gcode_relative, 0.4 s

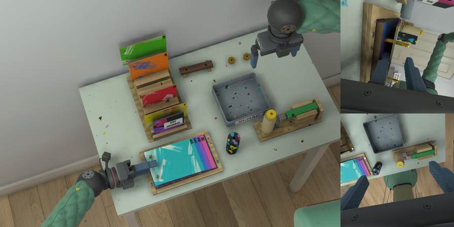R 634 -92 362, 0 0 -100, 0 -100 0, 110. L 537 315 49, 4 -99 -15, 0 -15 99, 28. Base. Camera -30 371 1708, 40 -9 -91, -30 -95 -4

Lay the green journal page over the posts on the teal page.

T1 G91 G1 X-0.2 Y0.2 Z0.1
T2 G91 G1 X11.5 Y48.9 Z6.2 A-0.3 B-3.7 C0.0 S19.4
